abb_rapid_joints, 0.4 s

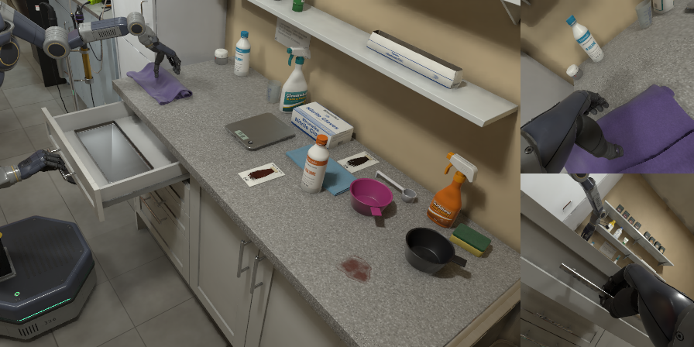R joints -33 -45 -20 72 -135 -83 150, 191 -163 791, 82 1 -57, 57 1 82, 0, tips 15 41 123, 23 48 123, 5 46 122, -12 47 121, -29 55 110. L joints -13 61 -16 43 3 -68 27, 701 11 967, -3 -7 -100, -100 -1 3, 79, tips 15 0 125, 21 -94 126, 4 -94 126, -13 -94 122, -28 -96 107. Torso joints 640. Base. Camera -45 -1511 1797, 52 59 -62, 80 -59 10
T_ROB_R: MoveAbsJ [-33.4,-45.5,-20.2,71.9,-135.2,-82.5,149.6], vmax, fine, tool0;
T_ROB_R: g_MoveTo 0.0;
T_ROB_R: Set_thumb [14.9,40.6,123.3];
T_ROB_R: Set_index [22.9,47.8,123.2];
T_ROB_R: Set_middle [4.5,46.1,122.0];
T_ROB_R: Set_ring [-11.8,47.2,120.9];
T_ROB_R: Set_little [-28.6,54.7,110.3];
T_ROB_L: MoveAbsJ [-12.5,60.7,-16.1,42.6,2.7,-68.2,26.6], vmax, fine, tool0;
T_ROB_L: g_MoveTo 78.8;
T_ROB_L: Set_thumb [14.7,0.1,124.7];
T_ROB_L: Set_index [21.4,-93.7,125.5];
T_ROB_L: Set_middle [3.7,-93.7,125.5];
T_ROB_L: Set_ring [-12.8,-94.1,121.8];
T_ROB_L: Set_little [-27.5,-95.5,106.8];
Set_torso [640.3];
Set_base [0.0,0.0,0.0];

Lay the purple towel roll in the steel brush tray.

T_ROB_R: MoveAbsJ [-33.1,-45.8,-20.5,72.3,-135.0,-82.5,149.6], vmax, fine, tool0;
T_ROB_R: g_MoveTo 0.5;
T_ROB_R: Set_thumb [19.2,72.7,106.7];
T_ROB_R: Set_index [19.8,36.6,117.0];
T_ROB_R: Set_middle [4.3,43.8,120.3];
T_ROB_R: Set_ring [-11.4,45.0,119.9];
T_ROB_R: Set_little [-27.1,49.9,108.7];
T_ROB_L: MoveAbsJ [-12.9,58.2,-16.2,39.0,1.8,-61.6,27.7], vmax, fine, tool0;
T_ROB_L: Set_thumb [14.7,0.0,124.7];
T_ROB_L: Set_index [21.3,-93.8,125.5];
T_ROB_L: Set_middle [3.7,-93.9,125.5];
T_ROB_L: Set_ring [-12.7,-93.4,121.6];
T_ROB_L: Set_little [-28.1,-95.9,106.6];
Set_base [0.1,0.0,0.0];
